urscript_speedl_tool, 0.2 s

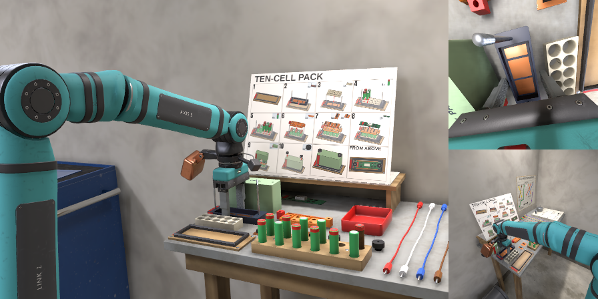R 0 390 1181, 0 100 0, -53 0 -85, 67. Base. Camera 412, -1 19 98, 100 7 0

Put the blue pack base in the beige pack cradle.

speedl(in_tool([0.000, -0.002, 0.002, 0.00, 0.00, 0.00]), a=5)
rq_move(139)
set_base([0.000, 0.000, 0.00])
